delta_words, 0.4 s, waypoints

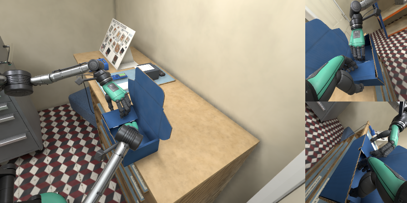R -45 549 419, 30 93 20, -49 -3 87, 67, tips 12 7 124, 19 88 125, 4 89 125, -13 90 122, -27 90 109. L -123 494 540, 10 99 -8, -79 13 59, 51, tips 15 -14 125, 21 -79 126, 4 -79 125, -13 -81 122, -28 -82 109. Base. Camera 1366, 5 61 79, 100 -7 0

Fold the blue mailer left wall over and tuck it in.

R right 1 down 14 near 2 tipnear 1 tipleft 1 open 2t503499500i502501500m500499500r500500500l500501499 L right 3 down 5 away 3 tipaway 2 cw 3 tipleft 1 close 5t500494500i501503500m500501500r500502500l500501500 B500500500
